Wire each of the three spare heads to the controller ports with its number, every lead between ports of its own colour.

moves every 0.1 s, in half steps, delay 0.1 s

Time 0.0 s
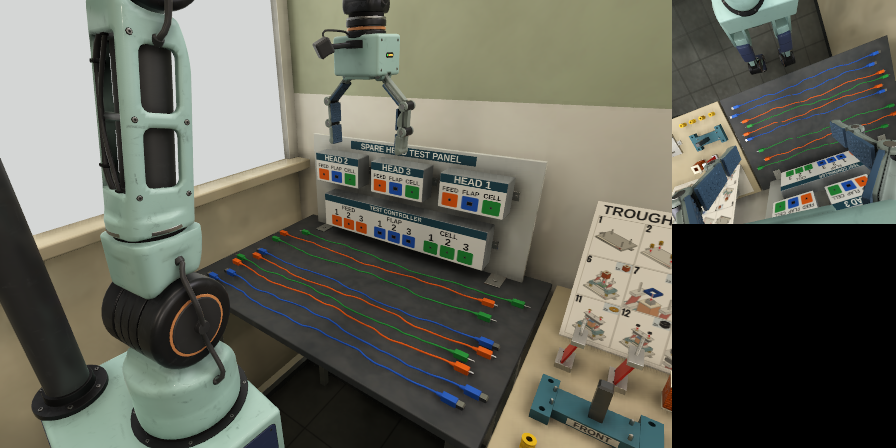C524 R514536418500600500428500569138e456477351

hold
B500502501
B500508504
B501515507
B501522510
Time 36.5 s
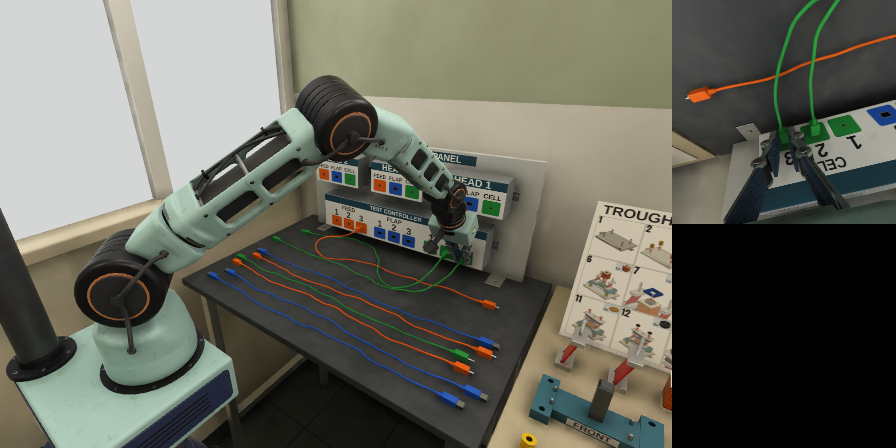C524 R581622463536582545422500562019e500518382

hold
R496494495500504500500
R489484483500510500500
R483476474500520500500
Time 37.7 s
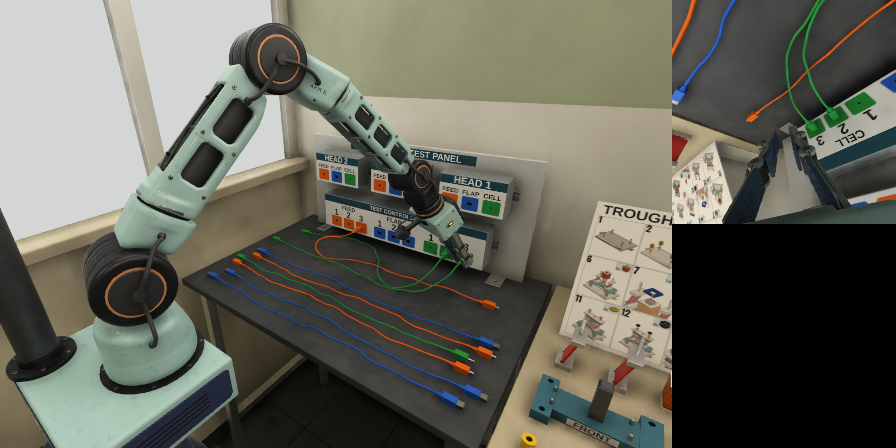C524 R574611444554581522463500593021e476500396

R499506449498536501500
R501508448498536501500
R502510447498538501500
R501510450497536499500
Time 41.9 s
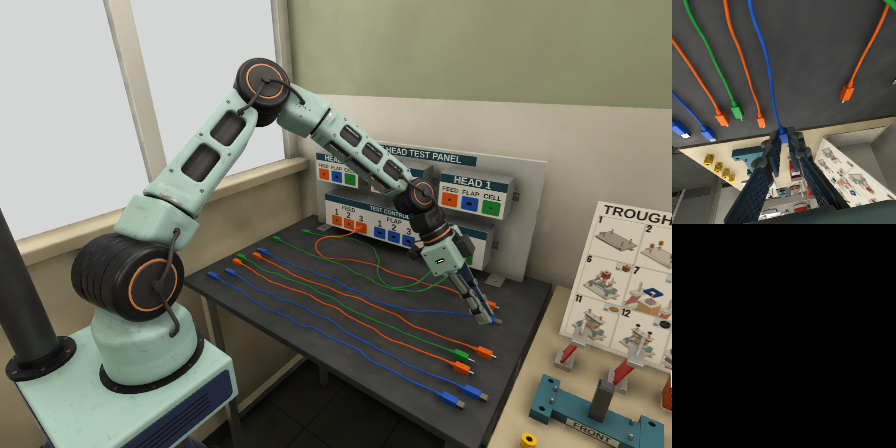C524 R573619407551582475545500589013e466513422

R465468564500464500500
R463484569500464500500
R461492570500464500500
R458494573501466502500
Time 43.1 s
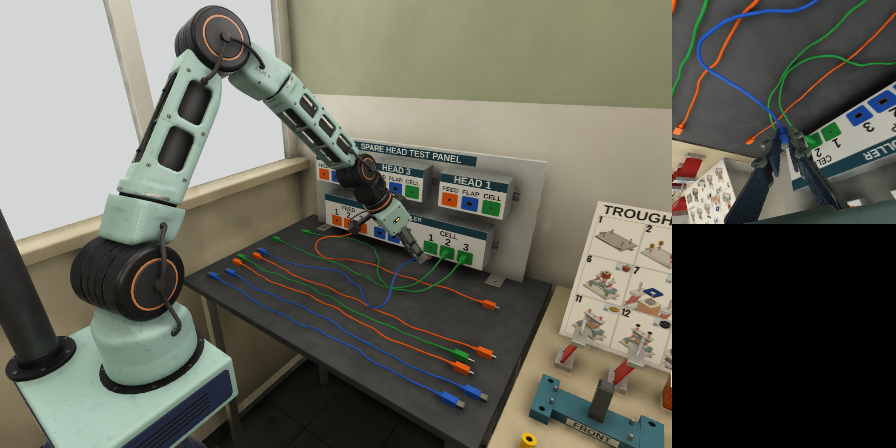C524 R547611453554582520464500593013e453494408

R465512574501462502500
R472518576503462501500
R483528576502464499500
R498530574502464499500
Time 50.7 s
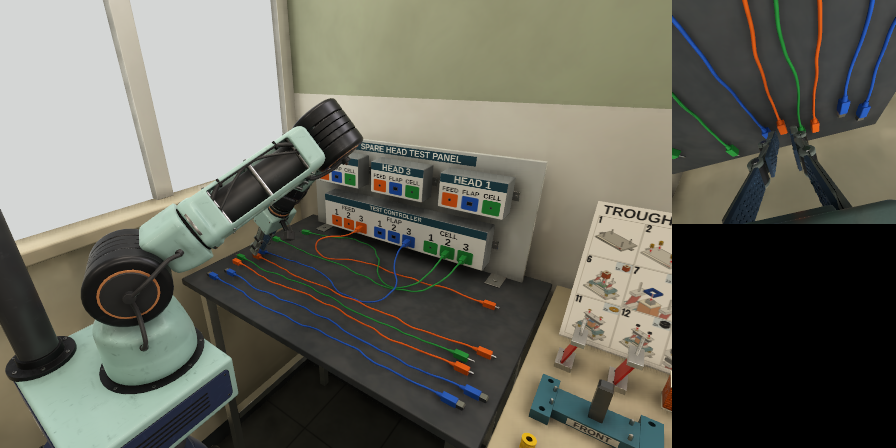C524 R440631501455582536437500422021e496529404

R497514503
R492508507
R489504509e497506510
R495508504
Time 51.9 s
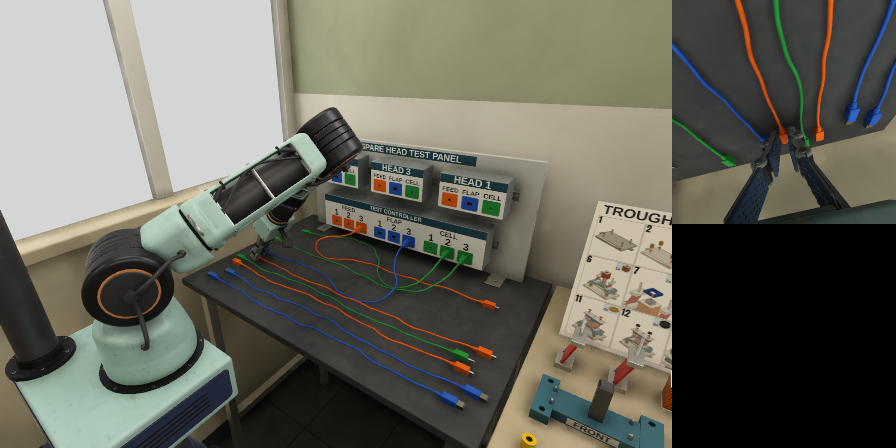C524 R438636502455582536437500422014e496532407

hold
hold
hold
R503486501499508498500
R503466501499516498500
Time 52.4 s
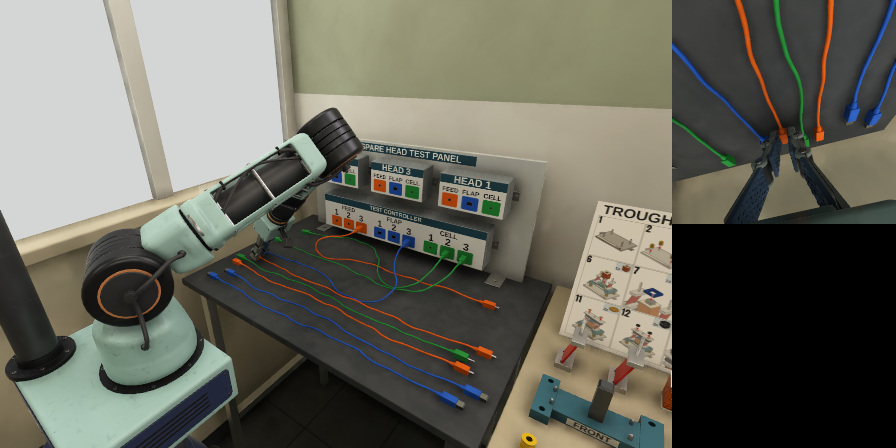C524 R438636502455582536437500422013e496532407

R501448502500524500500
R503444501500530500500
R510444504500534500500
R518448508500536500500
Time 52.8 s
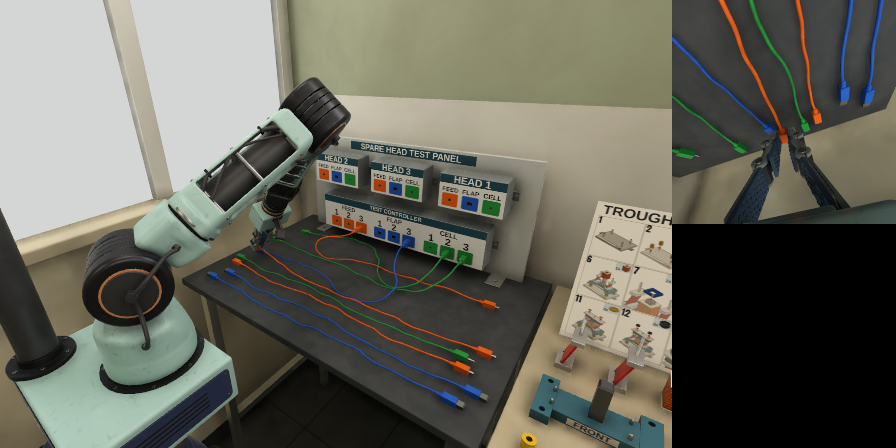C524 R439626502463582544424500435013e489518404

R533458513500536500500
R543472515500536500500
R551484518498536501500
R554492521498536501500
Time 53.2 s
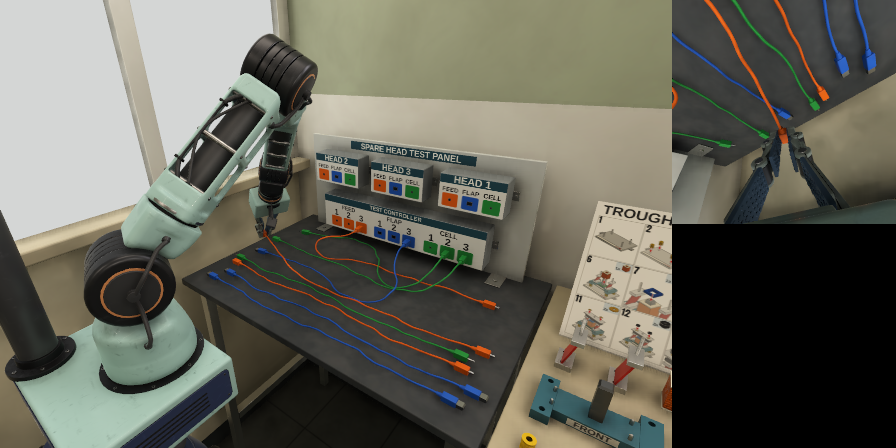C524 R446617505476582552409500458013e478504402

R557496522500536500500
R556498521500536500500
R556496521499536498500
R556496521499538498500
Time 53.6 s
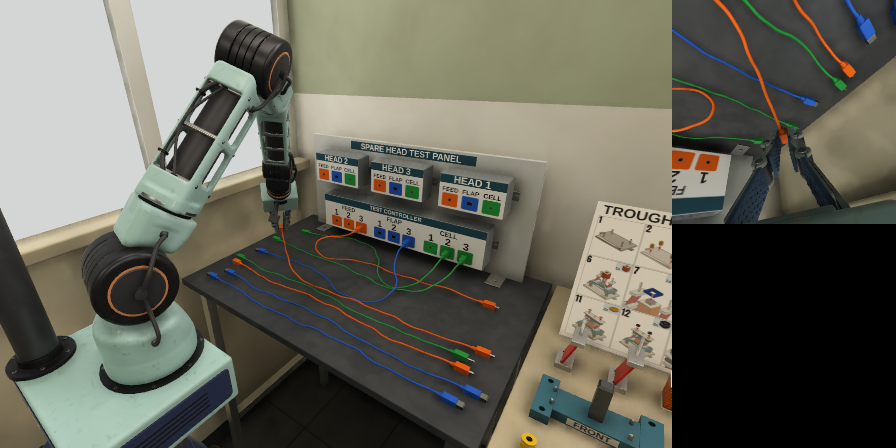C524 R458615509490582557401499484013e468499404

R556496521501538497500
R557498522501538497500
R555500525500536500500
R554504526500536500500
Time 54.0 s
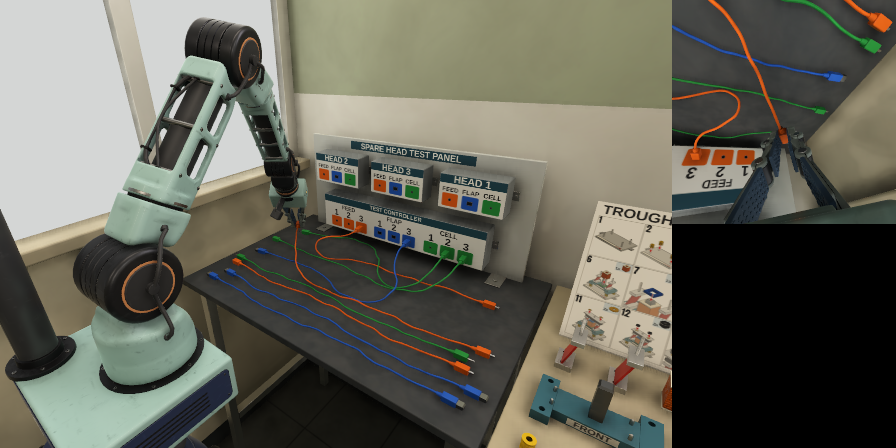C524 R470614514507582557401500512013e456497411

R552508527499536498500
R548512528499536498500
R547518531499538498500
R543522532499536498500
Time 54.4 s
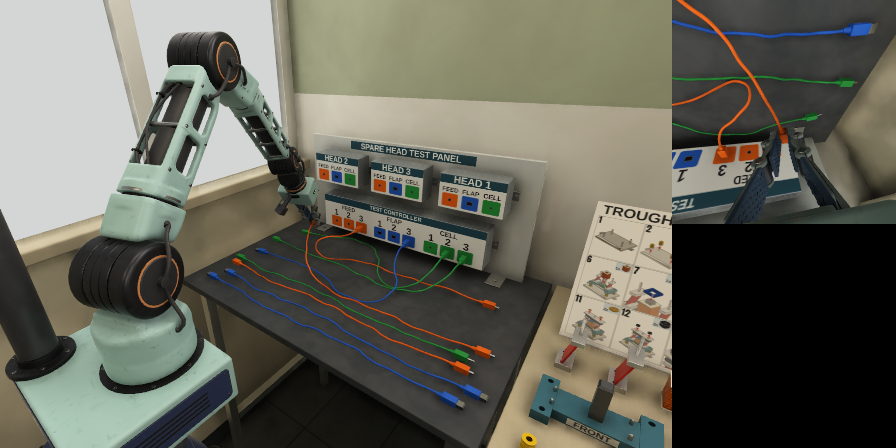C524 R482615520522582553408499539013e445500420

R534522531499532498500
R528520526500526500500
R520516518502516499500
R516512513502508499500
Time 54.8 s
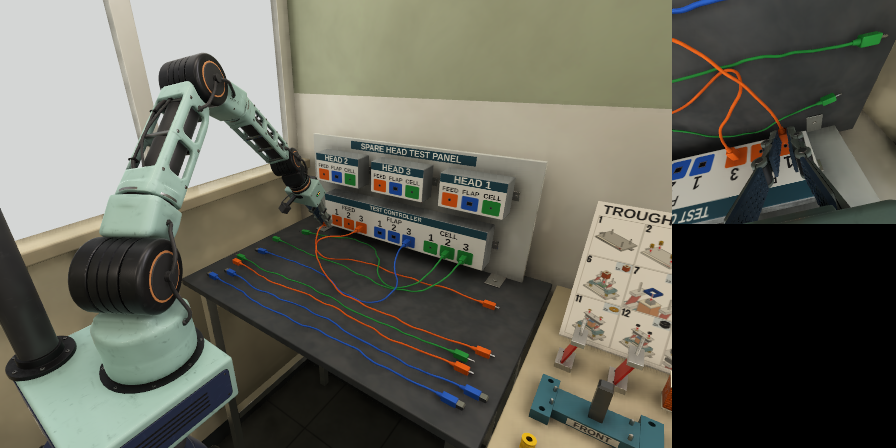C524 R489620527534582546420500559013e435509431

R509508507500504500500
hold
hold
hold
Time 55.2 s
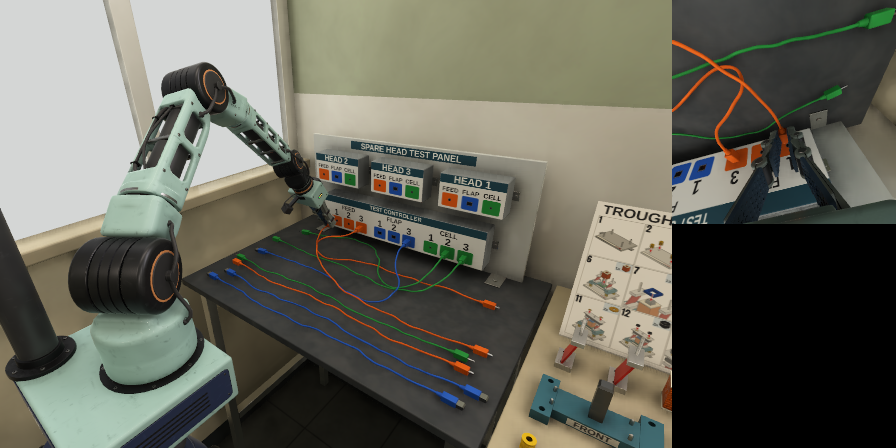C524 R492621529536582545422499563013e435512433

R501498504
R506496509499500498500
R509498511
R510500513
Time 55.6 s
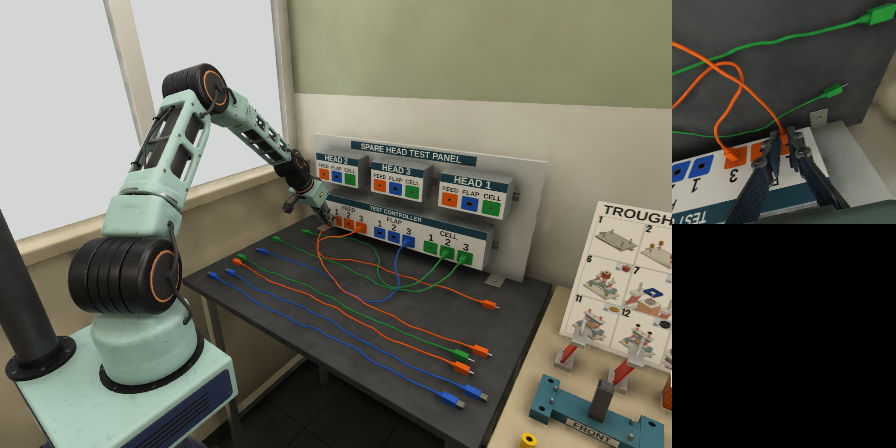C524 R492621530536582545422500563013e435513434

R507500508
hold
hold
hold
R506500509
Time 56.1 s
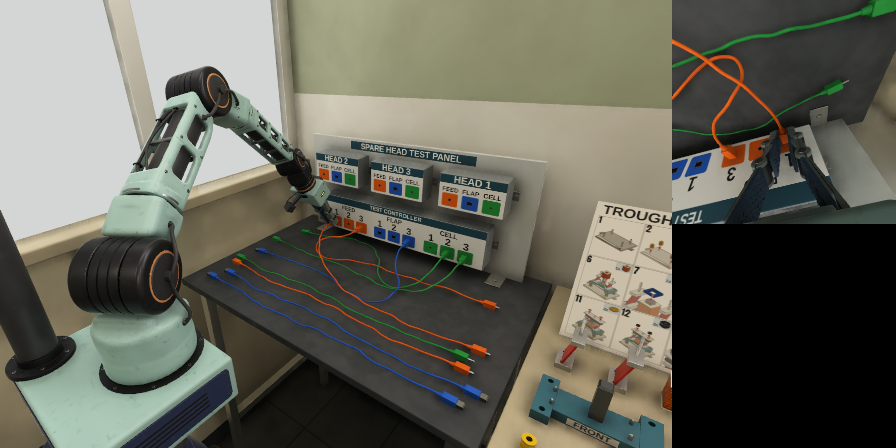C524 R493621531536582545422500563013e436514434

R510500513
R514500518
R518502523
R517502521
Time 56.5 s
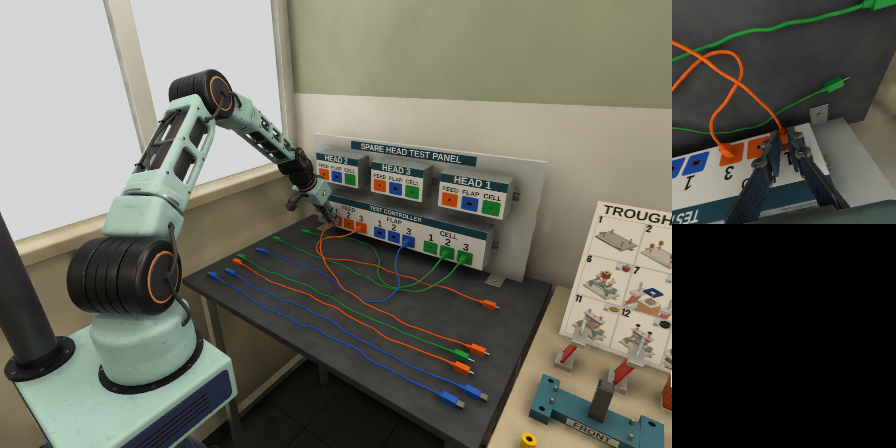C524 R494621532536582544422501563013e437515435

hold
R508500510
R499500498
R497500497
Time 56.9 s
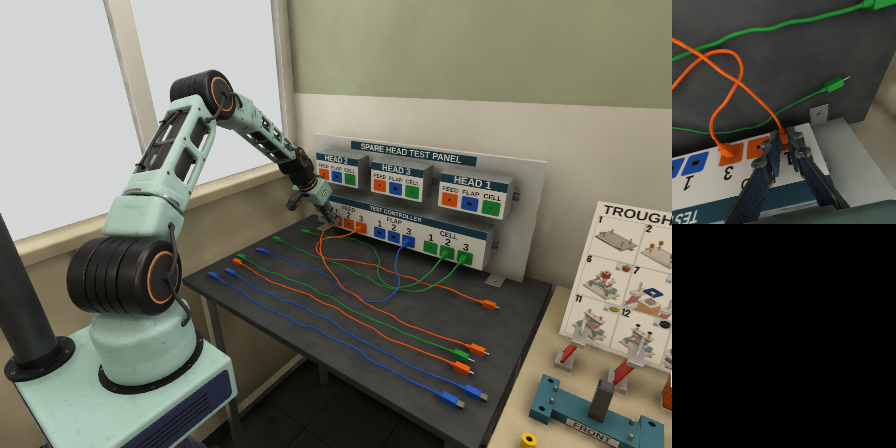C524 R494621532536582544422500563013e437515435

hold
R499500498
hold
R499500498500500500510
R499500498500500500508
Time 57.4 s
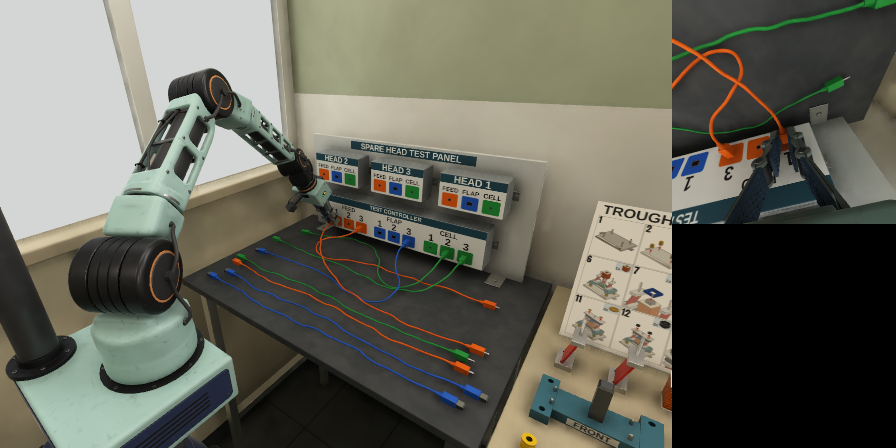C524 R494621532536581545422500563013e436515435

hold
hold
R497498499
R487488490500494500500
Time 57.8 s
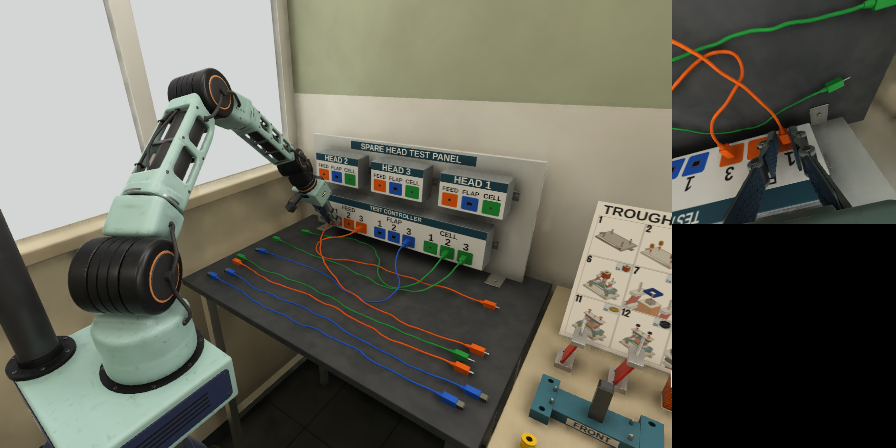C524 R494621532536581545422500563021e436515435

R478476479500486500500
R470466469500476500500
R463464467500466500500
R457466468498462501500
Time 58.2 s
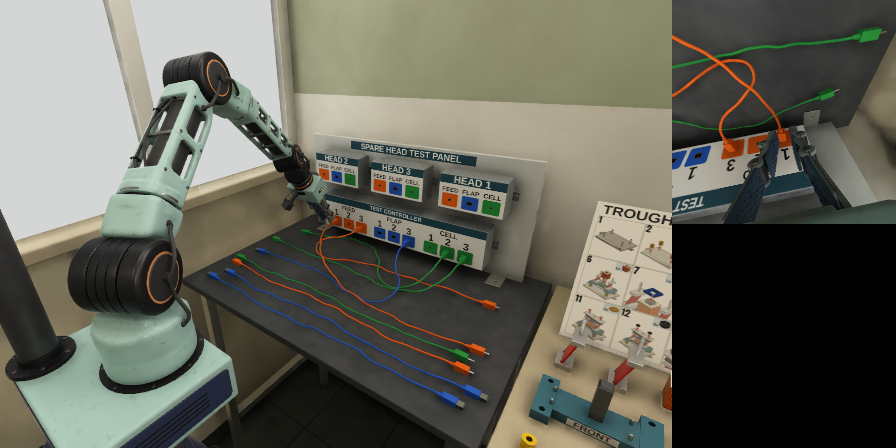C524 R489615527530581550414500552021e438507429

R453472469499462503500
R448480472501464502500
R446488472500464500500
R442498474498462501500
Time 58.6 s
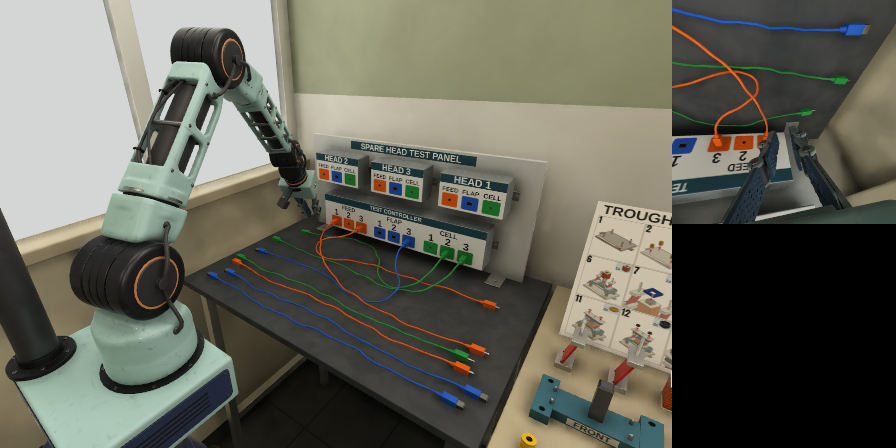C524 R478610520515581556403500526021e449498416

R441506476498462501500
R442508478499464503500
R440510479501464502500
R440512479501462502500
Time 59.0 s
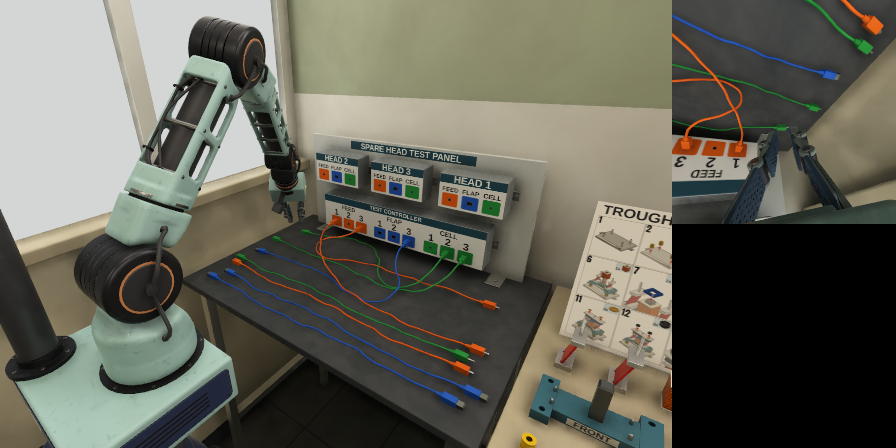C524 R465611515499582558400501498021e459496409

R440512479498462501500
R442510480498464501500
R440512479501464502500
R440512479501464502500
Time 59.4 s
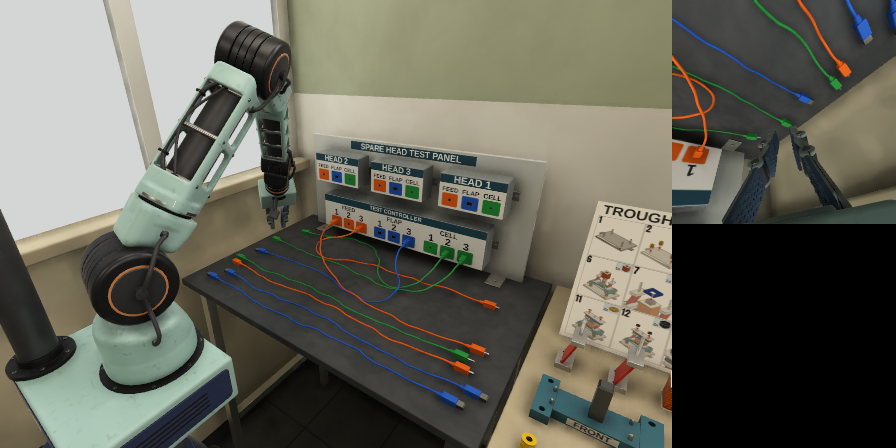C524 R452614510484582555404501470021e469500405

R442512478500464500500
R442512478500462500500
R442514478498462501500
R444520479498464501500
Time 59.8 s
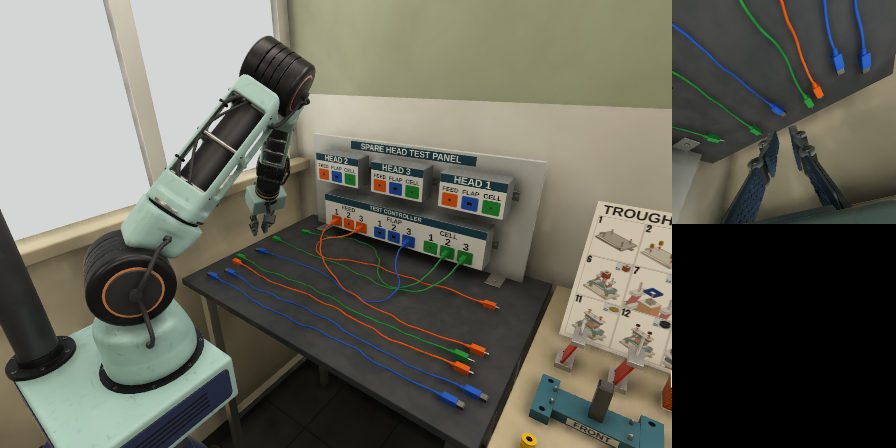C524 R439616506469582548416501445021e478506404

R445524481501464502500
R460528486501470502500
R475530491500476500500
R483528494500484500500
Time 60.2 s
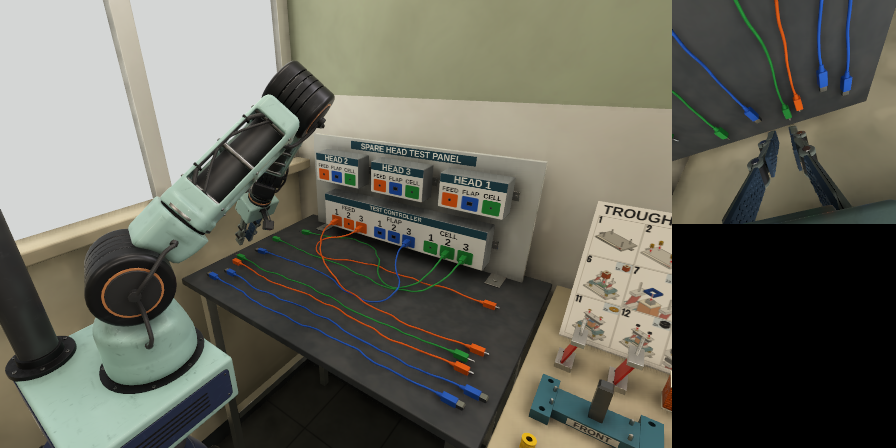C524 R429622502458582539433500426021e485514407

R488522496500490500500
R494514496
hold
hold
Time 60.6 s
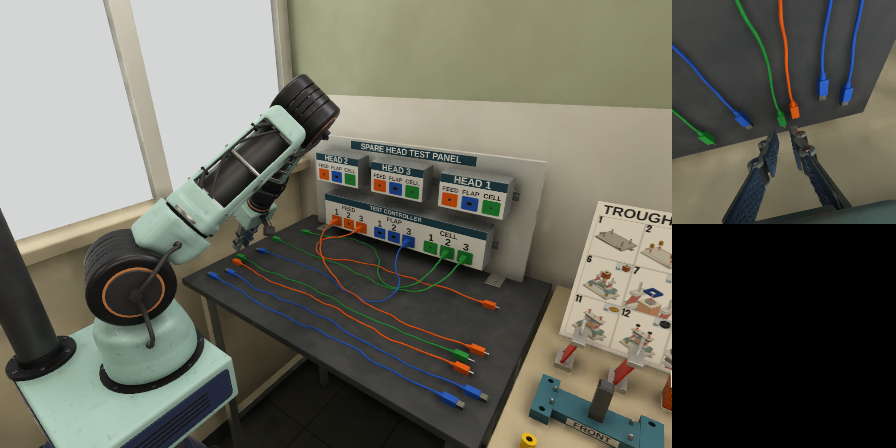C524 R426626501456582536438501422021e487519409

hold
R487508512
R477516522499502503500
R477526522
R486530512
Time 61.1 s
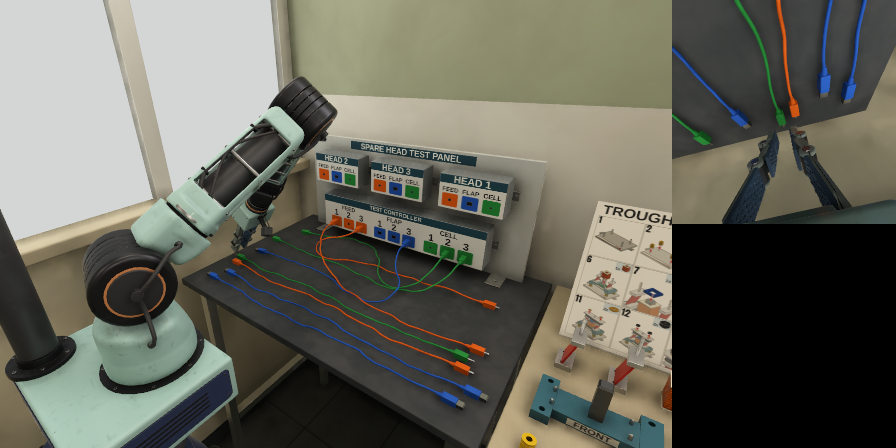C524 R424628504455582536437500422021e485521413

R494528507
R498522501
R510512492
R519504484
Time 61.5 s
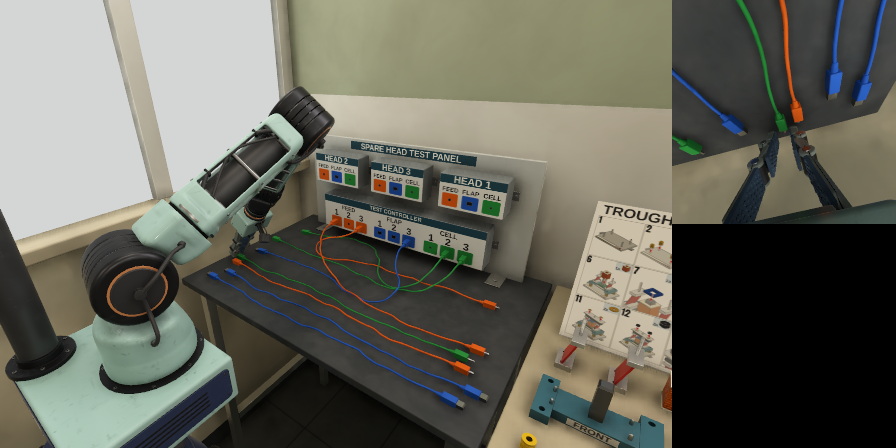C524 R422634505455582536437499422021e484525417

R523500482
R523502482
R513508490
R503514497
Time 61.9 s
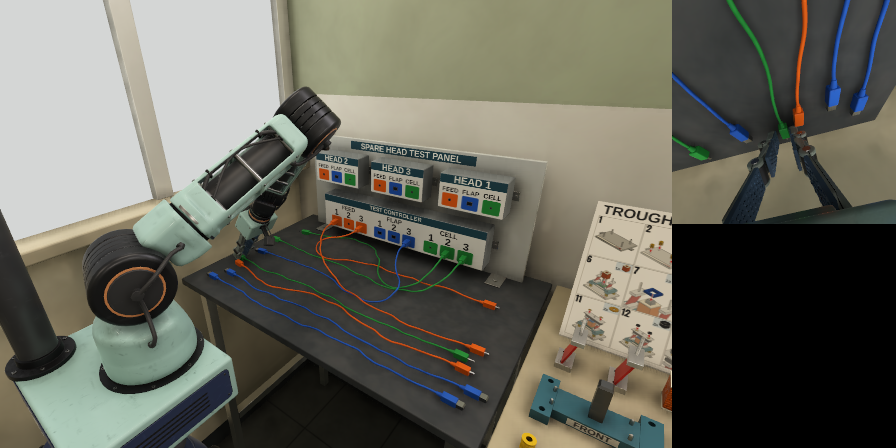C524 R426634502455582536437500422021e487524413

R500514500499500498479
R501512497
hold
hold
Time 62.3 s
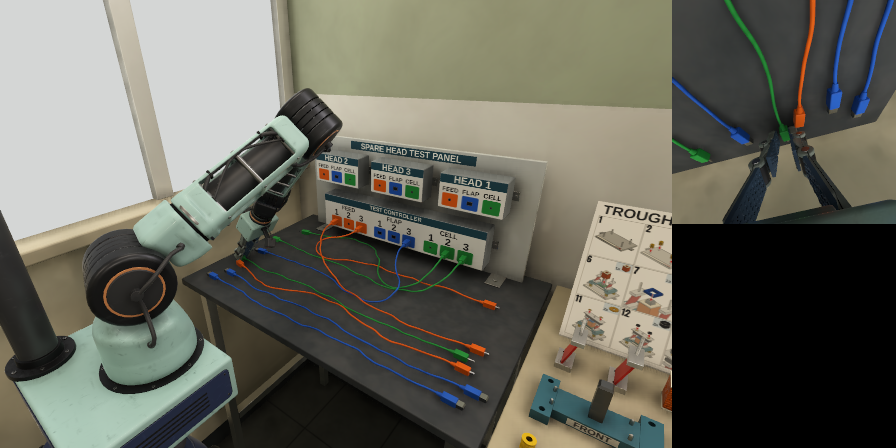C524 R426635502455582537437500423014e488525413

hold
hold
hold
hold
R506480498497506499500
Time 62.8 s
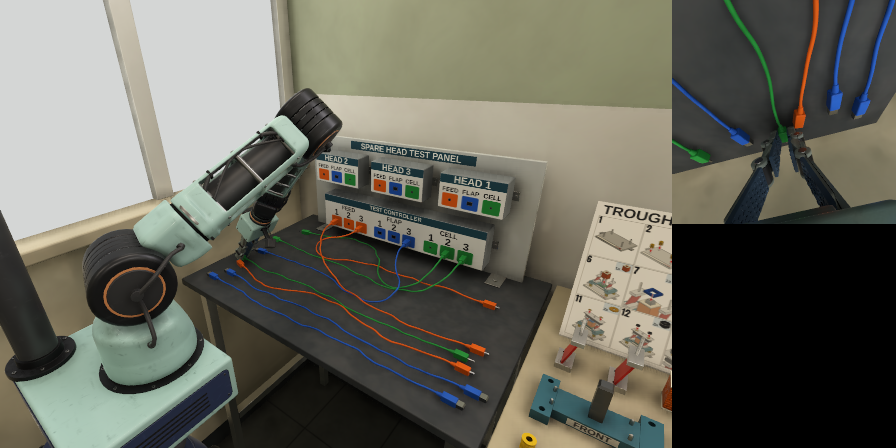C524 R426635502455581537437500423013e488525413

R509452496497512499500
R516422496500520500500
R529414491500528500500
R556434484500530500500
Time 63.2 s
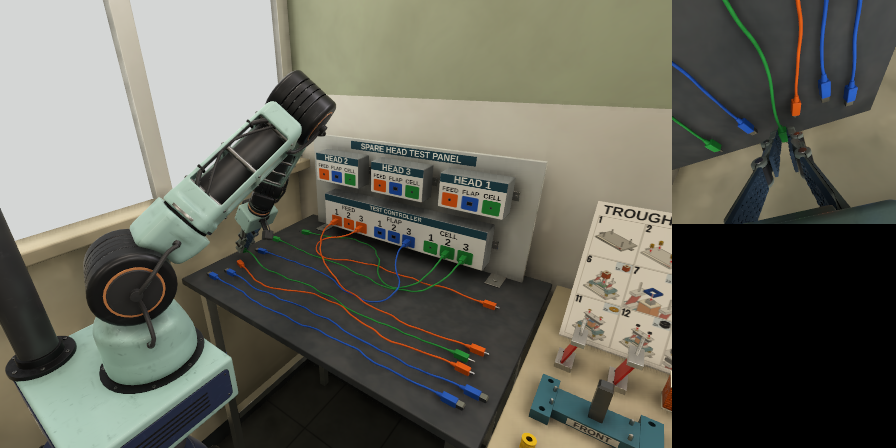C524 R429626501459582540430500429013e484515408

R583462475500530500500
R598480471501530502500
R598488471501530502500
R599494473498530501500
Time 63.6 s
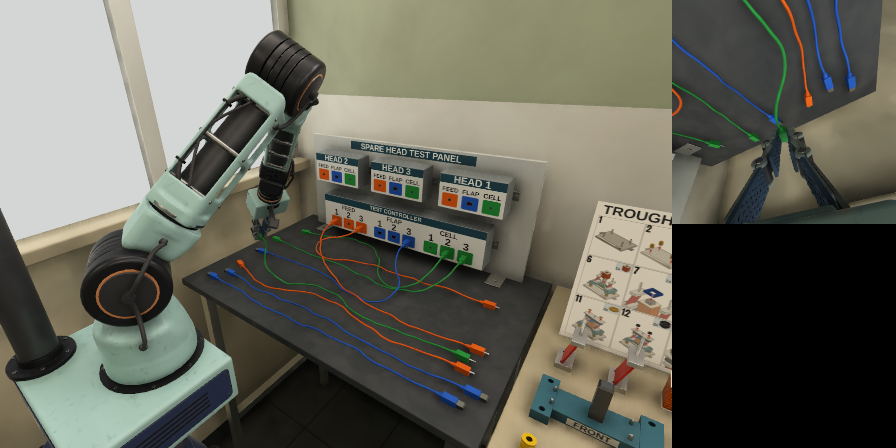C524 R445615496470582549415500447013e482504394

R599496473497530499500
R602494470499532498500
R602494470500532500500
R600494470500530500500
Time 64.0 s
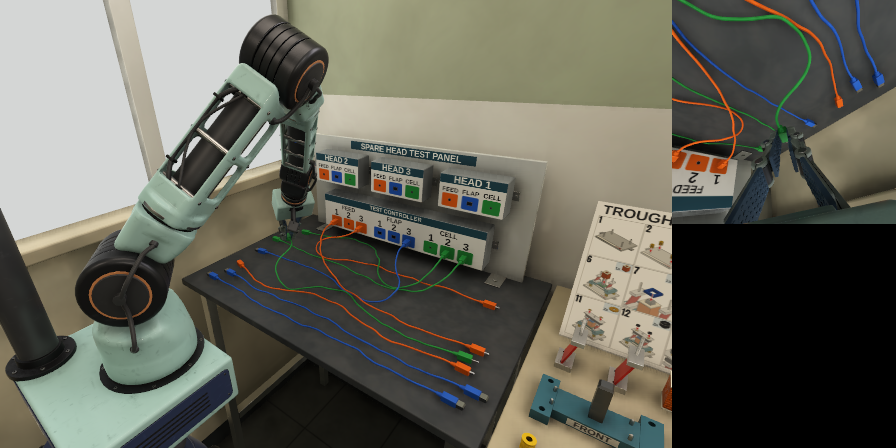C524 R467613489482582555405500469013e483500384

R601494472500530500500
R600494470499532498500
R600494470499532498500
R598494471500530500500
